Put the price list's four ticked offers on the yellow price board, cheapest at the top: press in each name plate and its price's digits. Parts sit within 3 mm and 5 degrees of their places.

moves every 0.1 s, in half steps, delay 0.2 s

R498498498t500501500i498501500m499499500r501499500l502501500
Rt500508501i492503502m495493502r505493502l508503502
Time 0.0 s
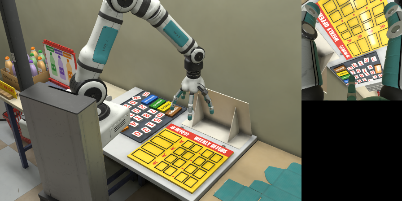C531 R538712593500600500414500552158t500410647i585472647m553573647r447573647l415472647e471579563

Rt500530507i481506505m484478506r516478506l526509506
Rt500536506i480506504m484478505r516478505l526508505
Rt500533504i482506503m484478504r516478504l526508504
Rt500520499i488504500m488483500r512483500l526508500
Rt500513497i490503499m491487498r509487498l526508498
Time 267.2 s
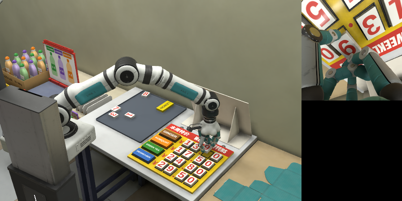C531 R561776602500600501566499576041t500456646i486504617m512517647r488517647l520507591e469669595

R498498498
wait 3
R496498500
R494498503
hold
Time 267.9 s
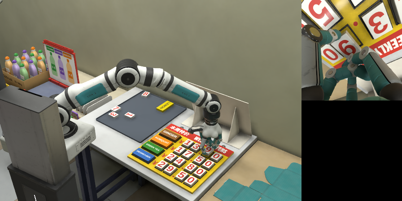C531 R561777601500600501566499575041t500456646i486504617m512517647r488517647l520507591e469669595

hold
hold
R498502498500502498500
R496510498
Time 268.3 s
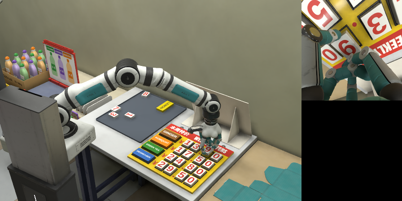C531 R561777602501600501566499575041t500456646i486504617m512517647r488517647l520507591e469669595

R496512498
R498510500
R498504500
hold
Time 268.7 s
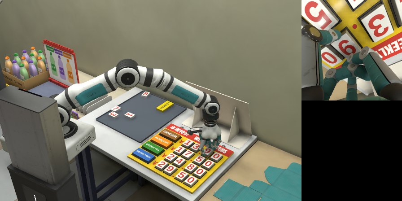C531 R561780602501600501567499575041t500456646i486504617m512517647r488517647l520507591e470670595

Rt500499501m500499499r499498499
Rm500498498r499498498
Rt500494501m503503499r496503499
R498498498t500493499m505506499r495506499
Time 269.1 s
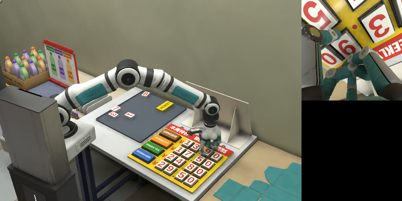C531 R561780602501600501567499575043t500454647i486504617m512517647r488517647l520507591e470670595

Rt500493497m507509500r495509500
Rt500498498m503504501r498504501
Rt500501499m500500501r501500501
Rt500505500m498497501
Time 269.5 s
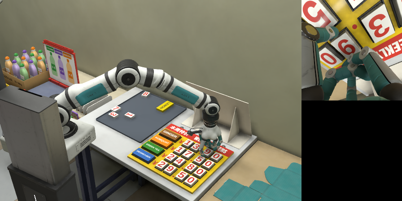C531 R561780602501600501567499575057t500449645i486504617m517524646r483524646l520507591e470670595

Rt500508501r502497500
Rt500504501
Rt500499502
Rt500495501
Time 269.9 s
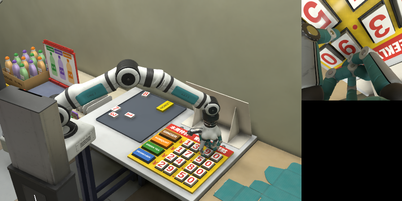C531 R561780602501600501567499575049t500455646i486504617m516521647r485521647l520507591e470670595

Rt500495501
Rt500497500
Rt500499500r499501500
R498494500t500501499
R498476500496500502500t500503499
R496460496495500507500t500502499
